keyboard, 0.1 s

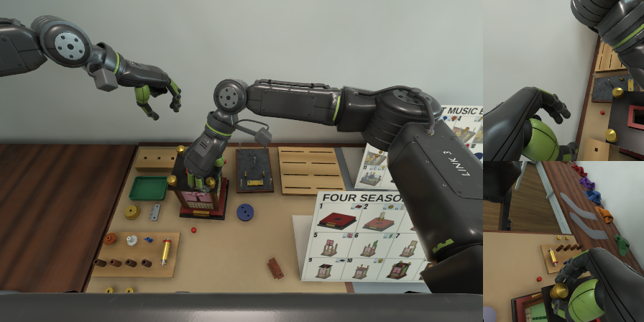R -79 463 259, 0 100 0, -70 0 -71, 18, tips 14 30 124, 24 63 125, 6 62 125, -10 40 62, -21 39 56. L -194 358 404, 2 100 1, -77 2 -64, 37, tips 15 -21 124, 24 -73 126, 6 -72 125, -10 -41 66, -21 -39 60. Base. Head 0 55. Camera 681, 0 82 57, 100 0 0

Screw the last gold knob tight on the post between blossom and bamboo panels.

R> a1 r1 e10 x15 ring 0 0 -2
